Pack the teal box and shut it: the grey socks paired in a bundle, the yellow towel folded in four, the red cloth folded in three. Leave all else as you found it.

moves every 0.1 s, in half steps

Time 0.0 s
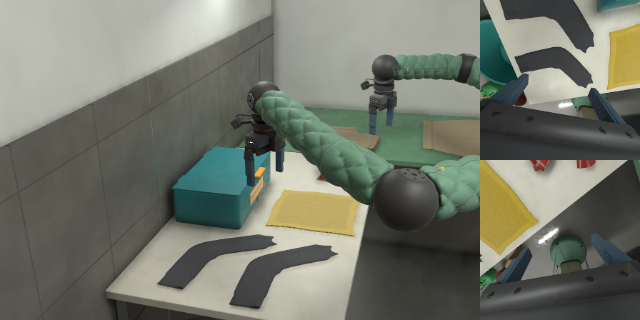C522 R618658701500600500566500575110e718621775 L512649581500600500566500575110e575614473

R503498500 L503496500
B502501503
B508503511
B516507522
B522510531
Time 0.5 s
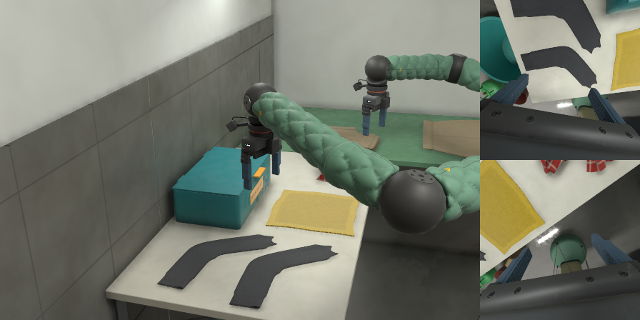C522 R608658697500600500563500578110e708621775 L508649572500600500563500578110e575614468

B527512538
B529513541
B530513543
B528513541
B524511536
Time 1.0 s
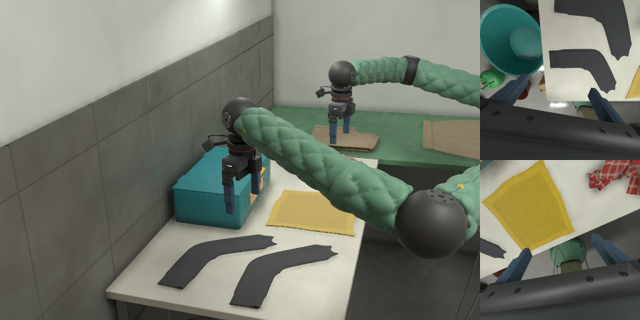C522 R576658680500600500550500587110e664621774 L496650542500600500550500587110e579614450

B518508527
B512505517
hold
hold
hold
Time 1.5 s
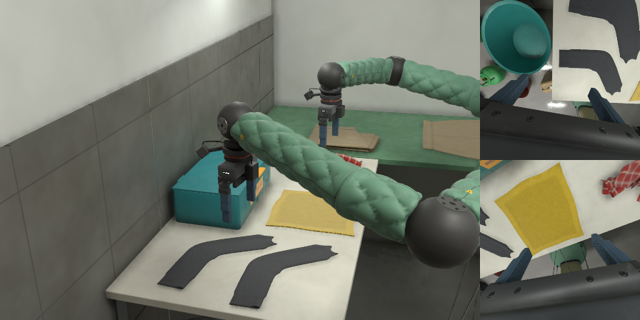C522 R569658676500600500546500589110e649621772 L495649534500600500546500589110e582614443

hold
hold
hold
hold
hold
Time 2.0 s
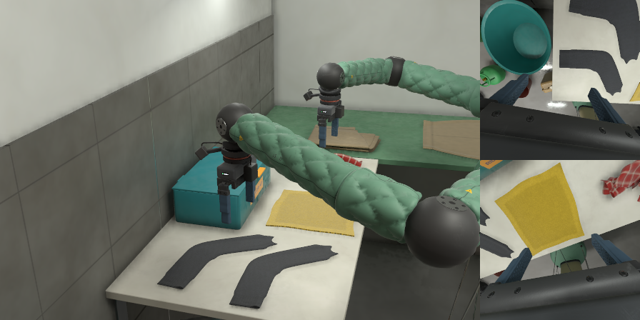C522 R569658675500600500546500589110e648621771 L494650534500600500546500589110e582614444

hold
hold
R494500500 L508504522503508500500
R484502500500498500500 L515514545507516499500
R476502502 L523522567512524498500
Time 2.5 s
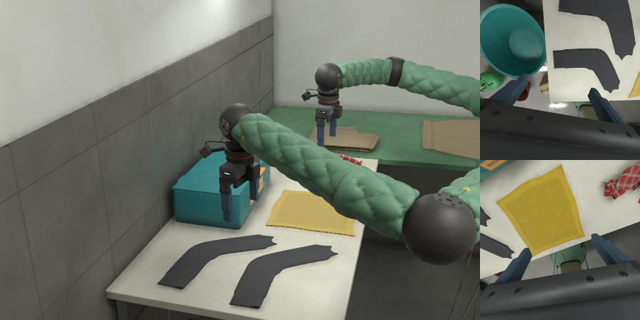C522 R566659675500600500546500589110e647622771 L496652540501600504553497584110e580613445

R471502503500498503500 L529528583514530498500
R466504503501496504500 L531532592516534500500e471482527
R460504503 L531530592517534501497e469478532
R456504501500496503500 L531528592517532501500
R453504501500494503500 L531530592517532501496
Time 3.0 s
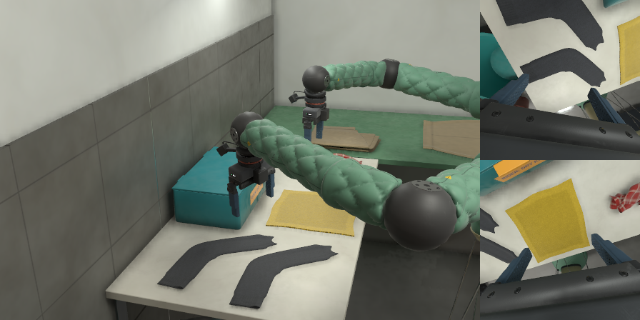C522 R555660676498600500543500590110e642623767 L504661565504598517577486562106e574610450

R454506502503494503500 L530532590517532504500
R454506502503496503500 L532532593518534506500e461488541
R454504502500496503500 L531530592518532506500e460486545
R454504502500496503500 L530528590518532506500e460490545
R453506503501496504500 L531532592518532506500e456496550
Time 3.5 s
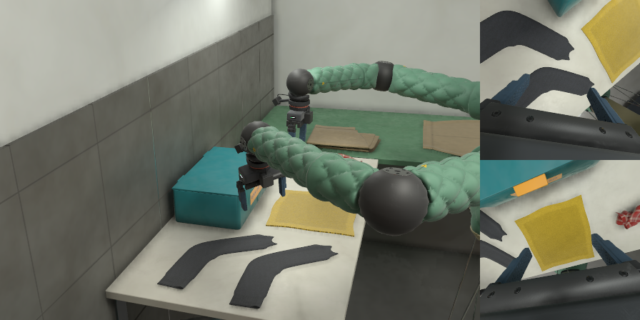C522 R541663676497600501539500592110e635623762 L512671591507595531593482533106e566607460

R453506501501494504500 L530530593518532508497e455498555
R454506502 L528530592519530510500e456504553
R454504502501496504500 L531530592519530510496e456506556
R453504501501494504500 L532532593519530510500e454508560
R454506502 L531530592519530513500e455510562
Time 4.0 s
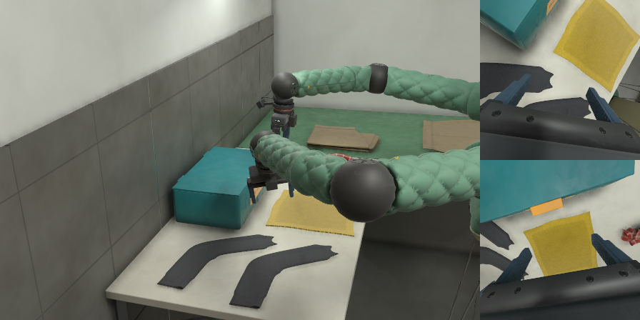C522 R527665677494600502534500594110e628624756 L519681616510589544599488502102e555608472

R453506501501496502500 L530530593520530514500e455516565
R454506502501496504500 L530530593520528514500e456518566
R457510502501496504500 L527532590520526512500e458524565
R460518503500496503500 L527534593522524513500e458532570
R473528502 L520538594523518509500e459544569
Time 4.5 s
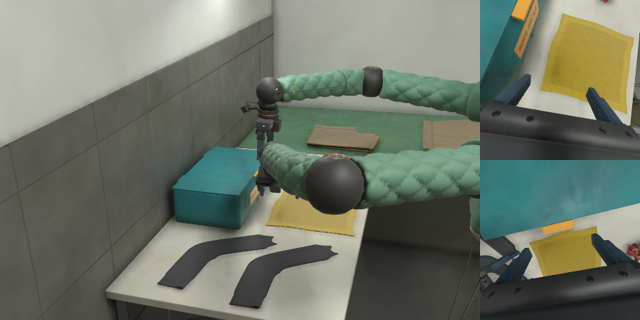C522 R514670677492600502531500595110e622626750 L526691642513581558597502476102e545612488

R488534502501498502500 L511544593525512505500e462554567
R494530502 L503546590528504502500e467562563
R498526501 L499542582527500498500e471570559
R503520500 L498536565523500496500e479568547
R503514500 L498524544517498499500e486556533
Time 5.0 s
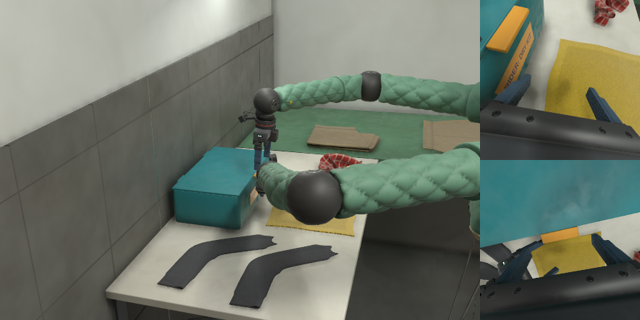C522 R513678677492600503530500595110e621629749 L526703663516566574596507473102e537625503

R503506500 L501510523
L501496507
hold
L503498500500500500500
hold
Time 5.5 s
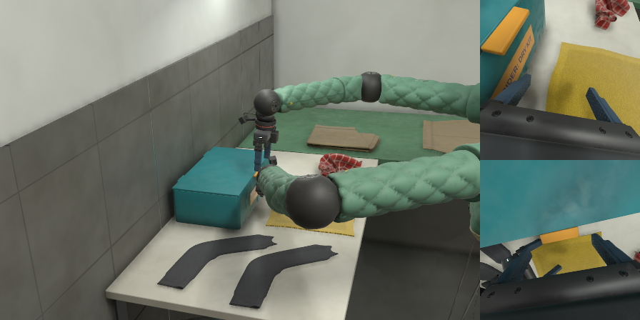C522 R513678677492600503530500595110e621630749 L526704665515564575596508474102e537628504

L501498502
hold
hold
R506494500 L506494500
L506492500
R506494500
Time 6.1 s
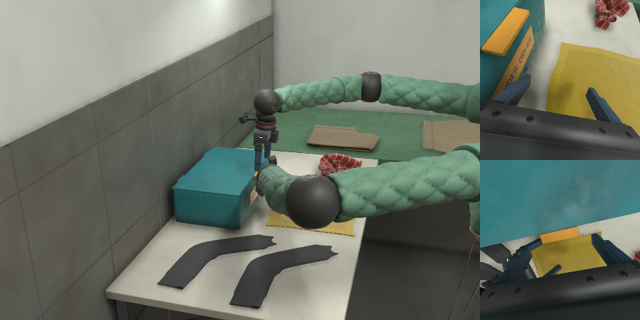C522 R513678677492600503530500595110e621630749 L526703665515564575596508474102e537628504

hold
hold
hold
R500516500 L495496504
R498534501 L490496506
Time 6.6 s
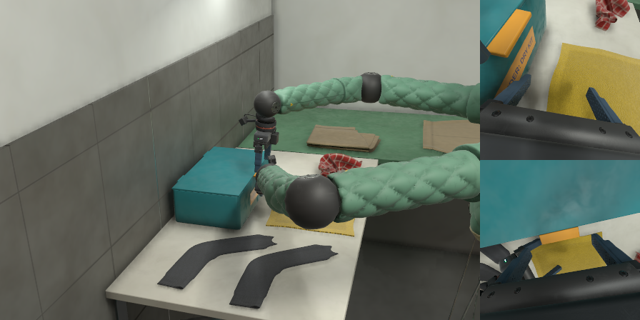C522 R513681677492600503530500595110e621631749 L525703665515564575596508474102e537629504

R497538503 L485498507
R497534503500500500483 L485496507
R501518502
R503502500500500500467 L498496501
R503492500 L498496501
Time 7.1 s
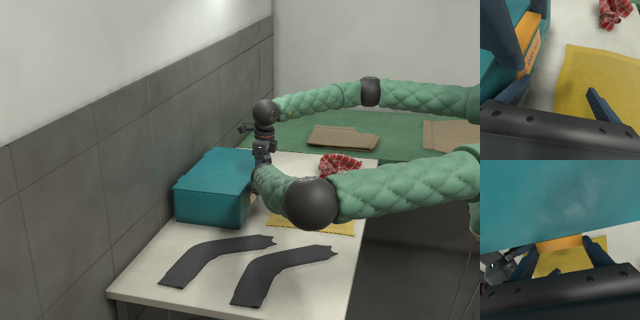C522 R512687677492600503530500595080e621634748 L522703666516564575596507474102e536630505

R503492500500500503490 L495496504
R503490500500500503490 L491496505
R503490500500500500490 L491496505
hold
R506490500 L498498501
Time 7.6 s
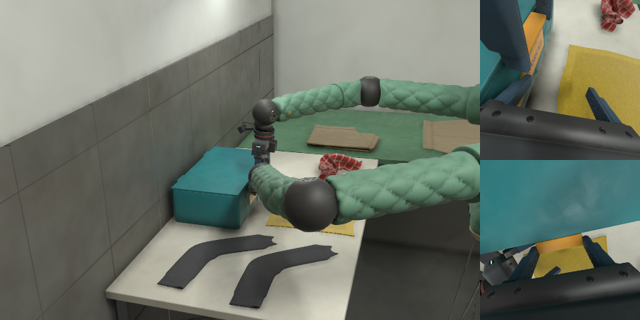C522 R512687678492600503530500595080e621634748 L520703667515564575596508474101e536631506

R506484500500498503500
R506478500
R504474499500498503500
R506474498
hold
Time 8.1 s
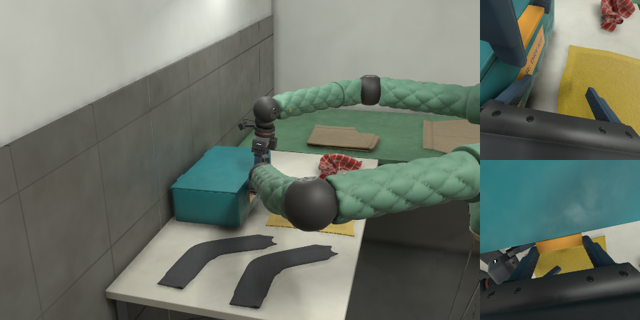C522 R511684678490599503531500595080e621633749 L520703667515564575596508474100e536631506

R507484499
R507486499
hold
hold
L496504501
L493508504
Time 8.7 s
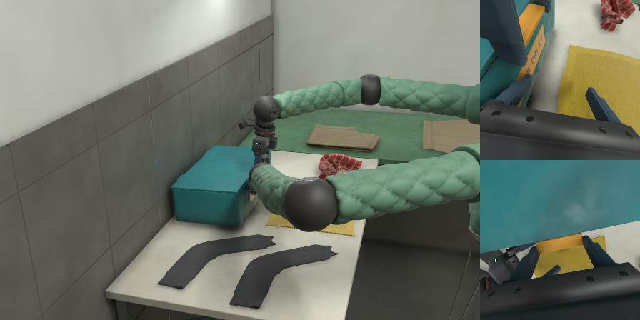C522 R511684678490599503531500595080e621633749 L520703667515564576596509474100e536631506

Le494516518
R506488498500496500500
L498496501500500500500
hold
hold
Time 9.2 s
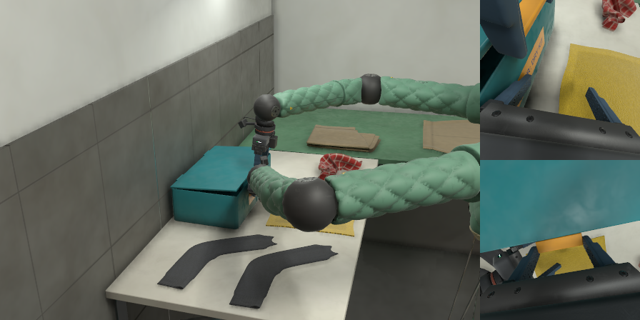C522 R511683678489599503531501595080e621632749 L519704667516564575596508474100e536631507

L516492491
R509494498 L534486481
R506474498501496502500 L538482468496500501500e506488482
R500450500502498506500 L532480454491502502500e509476479
R494424502503498510500 L515478432483502501500
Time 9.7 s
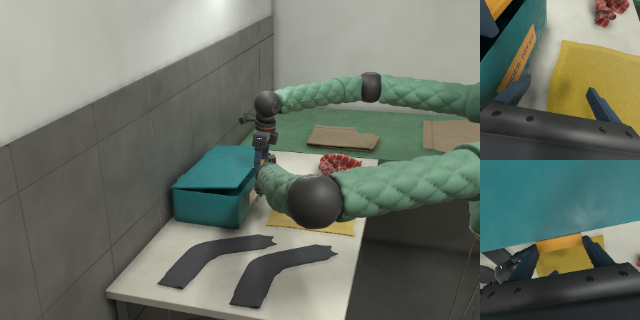C522 R511678678487599503531501595080e622630750 L525701660515566573596508473102e538626500

R488408505506498513500 L498476412474502501500
R481402506508496512500 L486472404470502502500e520464459
R474402509508496512500 L484474401469502503500e520464465
R464404513506496513500 L475474403469502503500e518470472
R456408516505498515500 L465476406469502503500e515476477
